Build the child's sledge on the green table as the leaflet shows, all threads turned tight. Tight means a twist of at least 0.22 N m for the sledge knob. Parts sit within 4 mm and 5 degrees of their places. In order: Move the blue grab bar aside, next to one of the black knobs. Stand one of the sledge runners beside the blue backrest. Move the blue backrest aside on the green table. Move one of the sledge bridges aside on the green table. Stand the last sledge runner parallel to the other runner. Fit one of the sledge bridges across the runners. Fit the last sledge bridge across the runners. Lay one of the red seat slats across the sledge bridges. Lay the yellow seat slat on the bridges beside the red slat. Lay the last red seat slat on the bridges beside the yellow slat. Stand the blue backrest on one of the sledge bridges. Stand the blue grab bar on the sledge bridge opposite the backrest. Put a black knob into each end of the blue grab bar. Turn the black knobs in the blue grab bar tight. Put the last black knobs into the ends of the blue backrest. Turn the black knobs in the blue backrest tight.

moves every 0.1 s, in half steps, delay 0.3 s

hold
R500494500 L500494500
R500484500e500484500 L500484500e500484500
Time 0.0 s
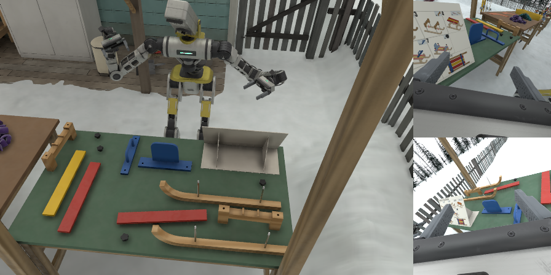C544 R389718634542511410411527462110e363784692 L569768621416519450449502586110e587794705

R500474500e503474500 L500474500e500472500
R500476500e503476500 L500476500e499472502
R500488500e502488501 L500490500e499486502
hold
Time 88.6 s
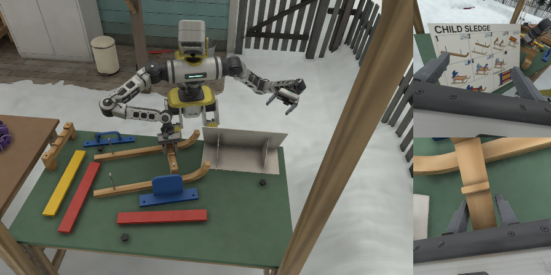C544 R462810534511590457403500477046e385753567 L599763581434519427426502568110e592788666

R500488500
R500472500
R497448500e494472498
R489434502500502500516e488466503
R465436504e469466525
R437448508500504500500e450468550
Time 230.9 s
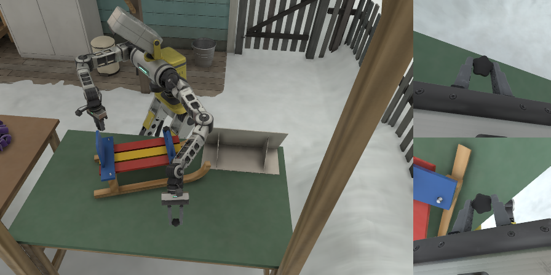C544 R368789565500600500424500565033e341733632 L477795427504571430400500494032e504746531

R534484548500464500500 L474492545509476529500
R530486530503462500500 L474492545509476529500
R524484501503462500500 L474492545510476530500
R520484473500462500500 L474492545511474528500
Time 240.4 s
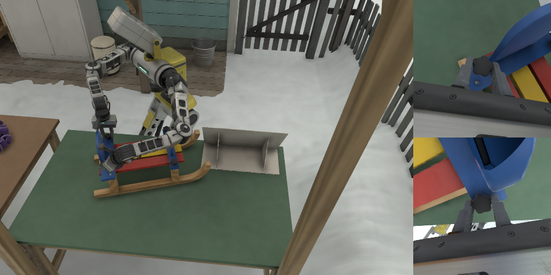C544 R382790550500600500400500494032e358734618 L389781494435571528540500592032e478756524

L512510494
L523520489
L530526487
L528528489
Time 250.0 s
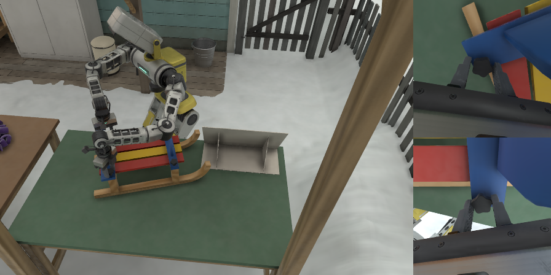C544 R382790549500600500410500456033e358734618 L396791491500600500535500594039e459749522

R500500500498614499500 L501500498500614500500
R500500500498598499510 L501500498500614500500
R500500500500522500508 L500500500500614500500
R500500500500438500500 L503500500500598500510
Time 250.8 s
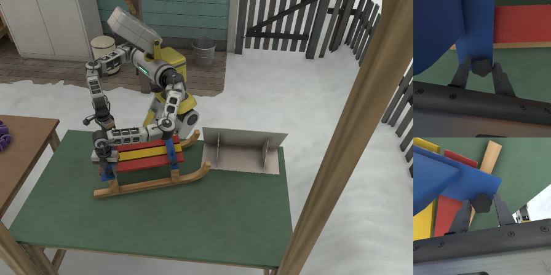C544 R382790550500600500421500561041e358733618 L396791491500600500600500490044e460748522

R500500500500386500500 L500500500500386500500
R500500500500402500487 L500500500500386500500e502502501
R500500500500478500500 L500500500500386500500
R502500501500562500500 L500498500500402500488
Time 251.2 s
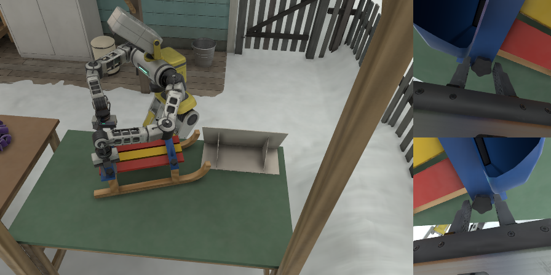C544 R382790550500600500400500493041e358734618 L396791491500600500592500538041e460748522

R502500501500606500500 L499502502500478500500
R500500500500614500500 L500500500500562500500
R500500500498614499500 L500500500499606502500
R500500500498614499500e497506500 L500500500499614502500e507490498
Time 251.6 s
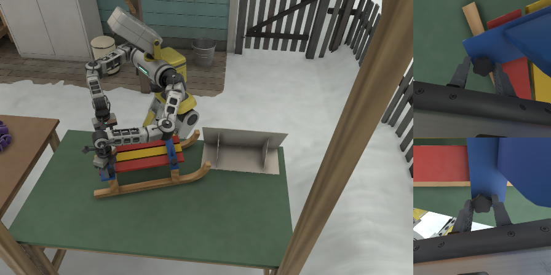C544 R382790550500600500410500456033e358734618 L396791490500600500535500594041e459749522

R500500500500614500500 L500500500500614500500
R500500500500598500510 L500500500500614500500
R500500500500522500508 L502500501500614500500
R500500500500446500500 L502500501500606500500
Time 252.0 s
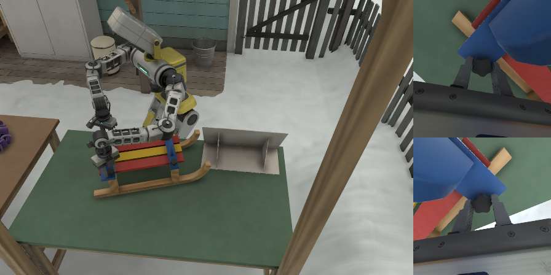C544 R382790550500600500407500536033e358734618 L396791491500600500570500571034e460748522

R500500500500442500500 L502500501500568500500
R502500501500474500500 L502500501500526500500
hold
hold
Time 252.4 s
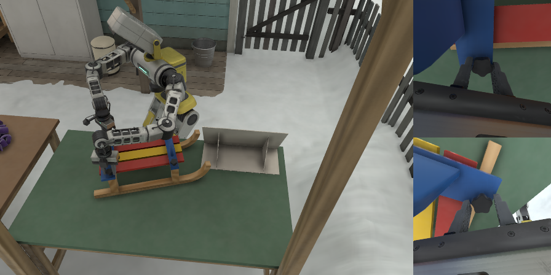C544 R382790549500600500422500563041e358734618 L396791491500600500599500488034e460747522

hold
hold
R500498500500454500500 L503500500500454500510e503498500
R500498500500408500500 L503500500500408500507
R500500500500388500500 L500500500500386500500
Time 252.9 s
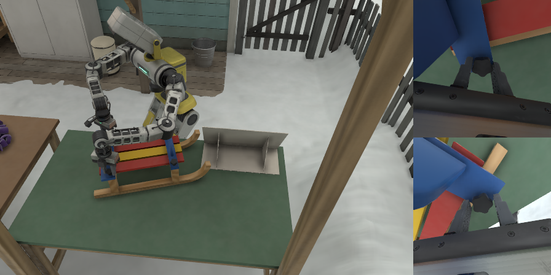C544 R382790550500600500415500553041e358734618 L396791491500600500597500476034e460747522

R500502500500386500500 L499500502500386500500
R500500500500386500500 L500500500500386500500e500500500
R500500500502402501487 L500500500500386500500
R500500500500478500500 L500500500500386500500
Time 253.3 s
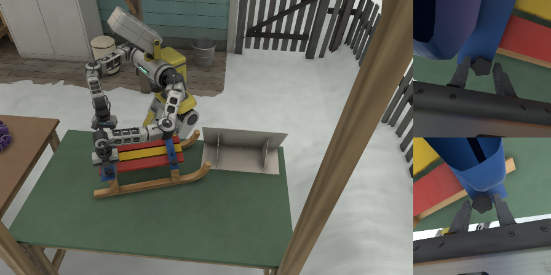C544 R382790550500600500400500504041e358734618 L396791491500600500596500529041e460748522

R500500500500562500500 L500502500500402500488
R502500501500606500500 L500500500500478500500
R500500500500614500500 L500498500500562500500
R500500500498614499500 L500500500500606500500
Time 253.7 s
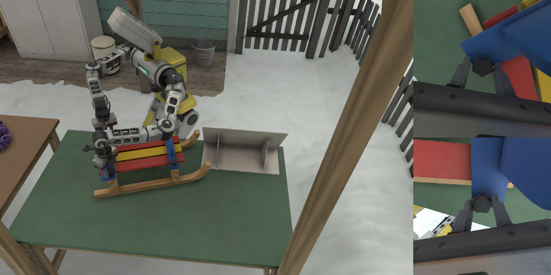C544 R382790550500600500414500449034e358735618 L396791491500600500544500590041e460749522

R500500500498614499500 L500500500500612500500e506492499
R500500500500614500500 L501500498500612500500
R500500500500598500510 L501500498500614500500
R500500500500522500507 L501500498500614500500
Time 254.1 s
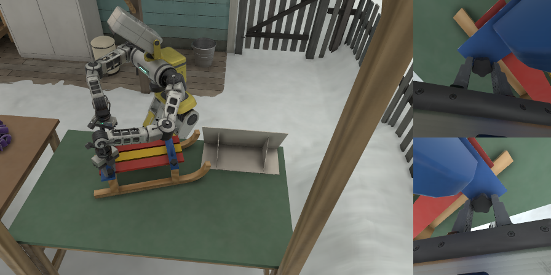C544 R382790550500600500407500536034e358734618 L396791491500600500570500571034e460749522

R500500500500438500500 L501500498500598500510e506490499
R500500500500396500500 L503500500500522500508
R500500500500386500500 L502500501500440500500
R500500500501386498500 L499500502500396500500
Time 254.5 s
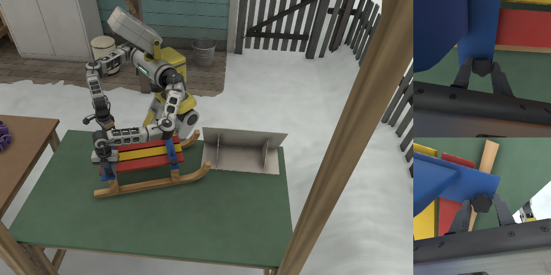C544 R382790550500600500427500568041e358734618 L396791491500600500600500498035e460748522

R500500500501386498500 L497500500500386500500
R500500500500386500500 L500500500500386500500
R500500500500402500488 L500500500500386500500e502502501
R500500500500478500500 L500500500500386500500
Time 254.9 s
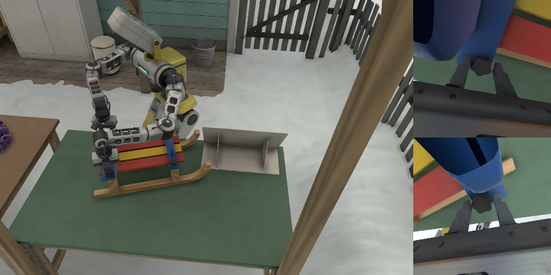C544 R382790550500600500400500504041e358734618 L396791491500600500596500528042e460748522

R500500500500562500500 L500500500500402500487
R502500501500604500500 L499502502500478500500
R500500500500614500500 L500500500499562502500
R500500500500614500500 L500498500500606500500
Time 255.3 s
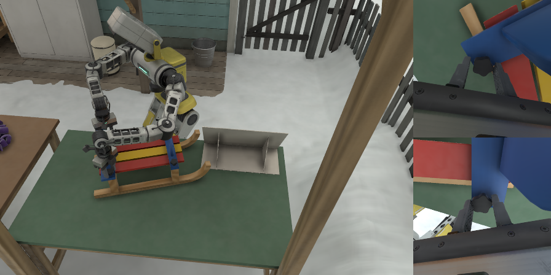C544 R382790550500600500410500456033e358735618 L396791490501600500535500594042e460748522

R500500500500614500500 L501498498500612500500e504488498
R500500500500614500500 L500500500500612500500
R500500500499600502510 L500500500500614500500
R500500500499522502508 L502500501500614500500
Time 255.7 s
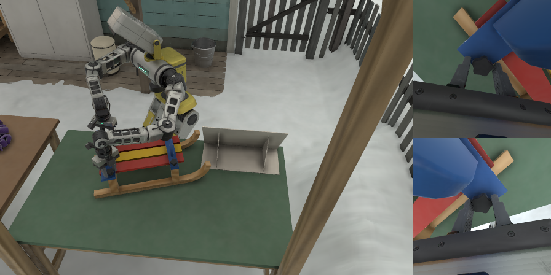C544 R382790550500600500406500535033e358734618 L396791490500600500570500571033e460749522

R500500500500438500500 L502500501500598500509
R500498500501396498500 L502500501500522500500
R502498501500386500500 L502500501500440500500e498500499
R500500500500386500500 L500500500500396500500
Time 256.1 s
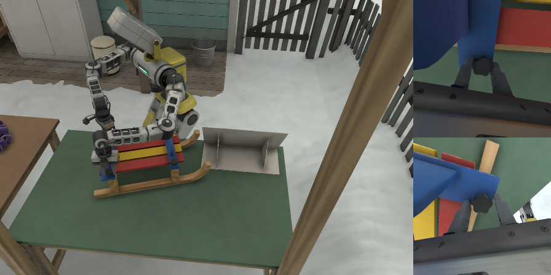C544 R382790550500600500427500568041e358734618 L396791490500600500600500498033e460747522

R500502500500386500500 L500500500500386500500
R500500500500386500500 L500500500500386500500
R500500500500402500487 L500500500500386500500e497502500
R500500500500478500500 L499500502500386500500
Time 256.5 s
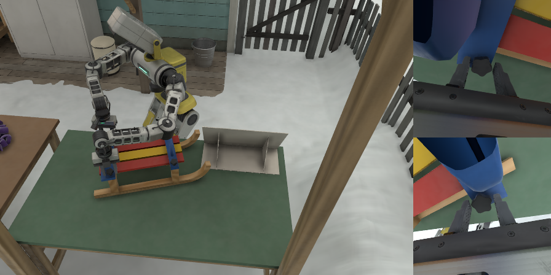C544 R382790550500600500400500493041e358734618 L396791491500600500592500538042e460748522

R500500500500562500500 L500500500500402500487
R500500500500604500500 L500500500500478500500
R500500500500612500500 L500500500500562500500
R500500500500614500500 L500500500500604500500e504490498
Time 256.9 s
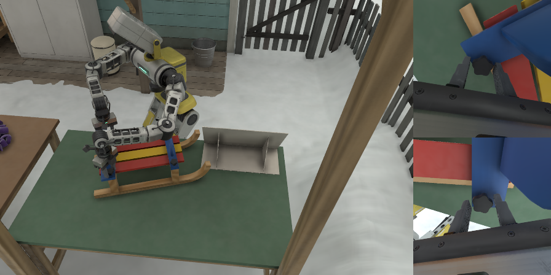C544 R382790550500600500410500456041e358734618 L396791491500600500535500594042e460749522

R500500500500614500500 L500500500500614500500
R500500500500614500500 L500500500500614500500
R500500500500600500509 L500500500500614500500
R500500500500522500500 L500500500500614500500
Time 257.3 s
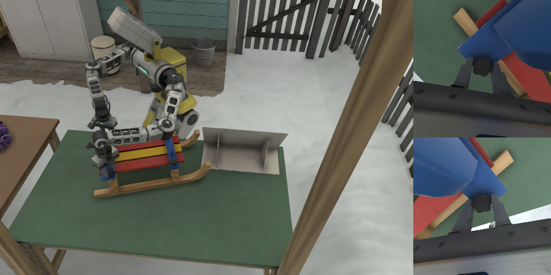C544 R382790550500600500407500536032e358734618 L396791491500600500570500572033e460748522

R500500500500438500500 L502500501500598500510
R500500500500396500500 L502500501500522500508e506494499
R500500500500386500500 L502500501500440500500
R500500500500386500500 L502500501500396500500
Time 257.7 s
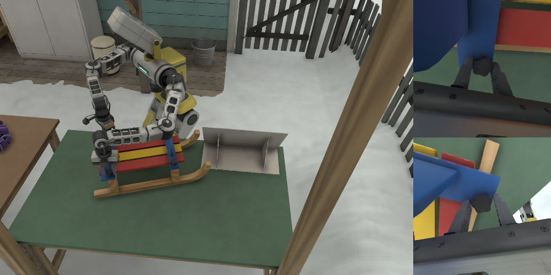C544 R382790550500600500427500568041e358733618 L396791491500600500600500497033e460748522

R500500500500386500500 L502500501500384500500
R500500500500386500500 L500498500502384501500
R500500500500402500487 L500500500502386501500e500502500
R500500500500478500500 L500500500500386500500
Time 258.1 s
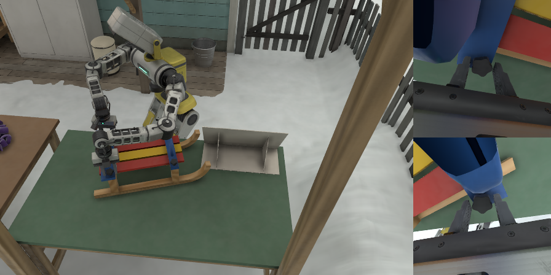C544 R382790550500600500400500493041e358734618 L396791491500600500593500538041e460748522

R502500501500562500500 L500500500498402499487
R502500501500604500500 L500500500500478500500
R502500501500614500500 L498502499500562500500
R500500500500616500500 L498502499500604500500
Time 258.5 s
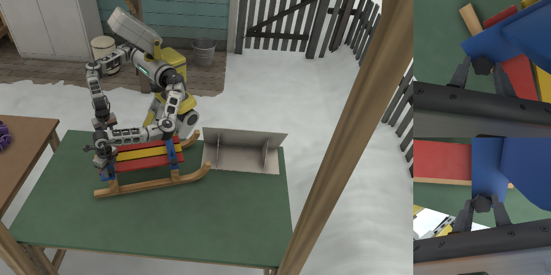C544 R382790549500600500410500456033e358734618 L396791491500600500535500594033e460748522

R500500500500614500500 L498502499500614500500e503492500
R500500500500614500500e499504502 L500502500500614500500
R500500500500598500510 L499502502500614500500
R500500500500522500508 L500500503500614500500
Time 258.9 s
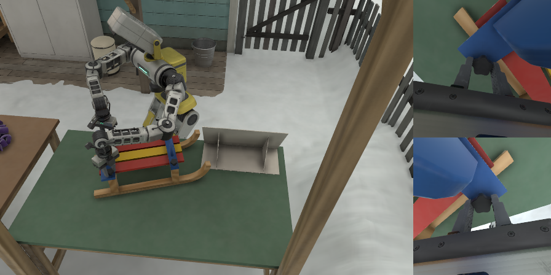C544 R382790549500600500407500536033e358734618 L396791490500600500570500572033e460749522

R500500500500438500500 L500500503500600500510
R500500500500396500500 L502500501500522500508
R499500502500386500500 L502500501500438500500e503498500
R500500500500386500500 L500500500500396500500
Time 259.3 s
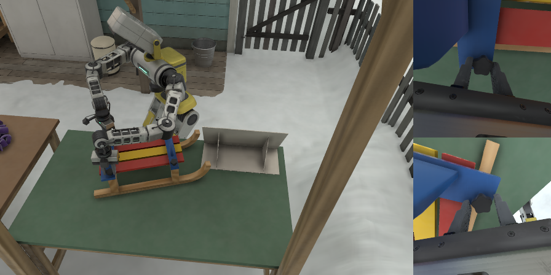C544 R382790549500600500427500568041e358734618 L396791490500600500600500498035e460747522

R500500500500386500500 L500500500500386500500
R500500500500386500500 L500500500502386501500
R500500500502402501487 L500500500500386500500
R500500500500478500500 L500500500500386500500e502502501
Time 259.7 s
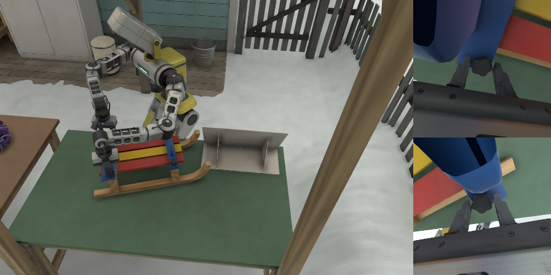C544 R382790550500600500400500493041e358735618 L396791491500600500592500538041e460747522

R502500501500554500500 L500500500500394500500
R500500500500560500500 L501500498500432500500
L500500500500474500500
L500500500
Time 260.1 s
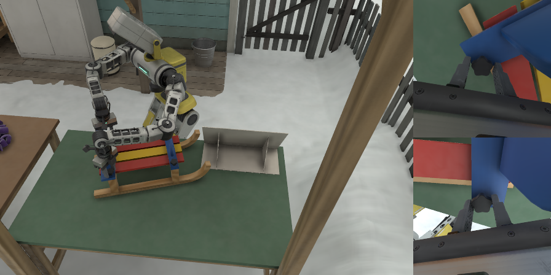C544 R382790550500600500411500455033e358735618 L396791491500600500534500594041e460749522

hold
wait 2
R500500500500546500500 L500500500500546500487
R500500500500592500500 L500500500500592500500
R500500500500612500500 L500500500500612500500
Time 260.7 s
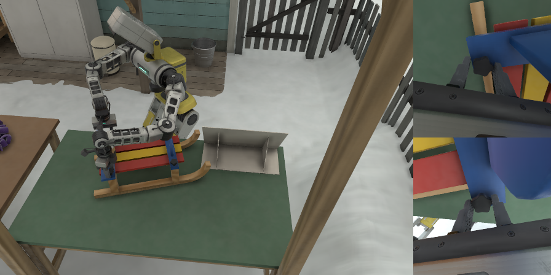C544 R382790550500600500404500474033e358735618 L396791491500600500515500599041e460749522

R500500500500614500500 L500500500500614500500
R500498500499614502500 L500500500500614500500e504488498
R500498500499598502510 L500500500500614500500
R500498500500522500508 L500500500500614500500
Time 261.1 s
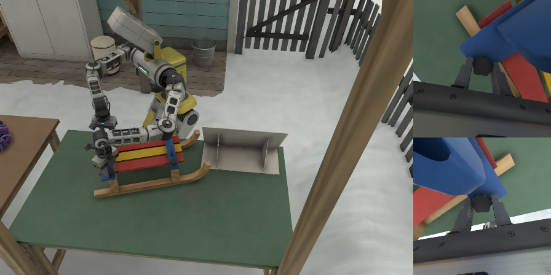C544 R382790550500600500401500515033e358734618 L396791491500600500554500584033e460749522

R500498500500440500500 L502500501500598500510
R500498500500396500500 L502498501500522500509
R500498500500386500500 L502498501500440500500
R500500500500386500500 L500500500500396500500
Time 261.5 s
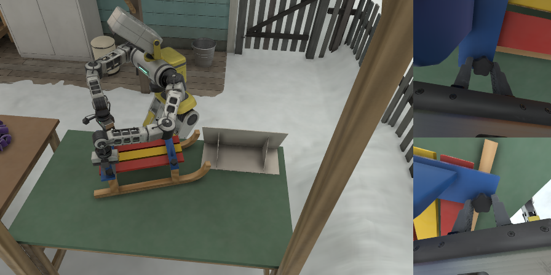C544 R382790550500600500432500573033e358734618 L396791490500600500600500507033e460747522

R500502500500386500500 L500502500500386500500e500500500
R500502500500386500500 L500500500500386500500
R500500500500402500487 L500500500500386500500
R500500500500478500500 L500502500500386500500
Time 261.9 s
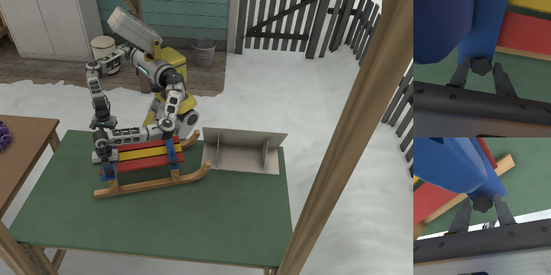C544 R382790550500600500400500504041e358734618 L396791491500600500596500528042e460748522

R502500501500560500500 L500500500500402500487
R502500501500604500500 L500498500500478500500
R500500500500614500500 L498500499500562500500
R500500500500616500500 L498500499500604500500e506488499
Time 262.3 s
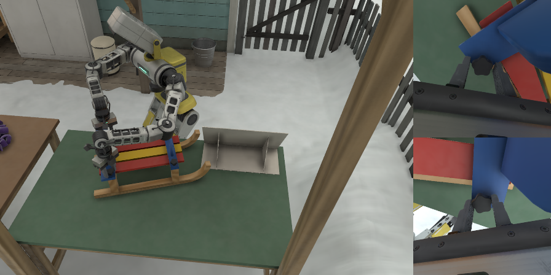C544 R382790550500600500414500450032e358734618 L396791491500600500544500590042e460749522

R500500500500614500500 L500500500500614500500
R500500500500614500500 L500500500500614500500
R500500500500598500510 L500498500500614500500
R500500500500522500509 L500498500500614500500
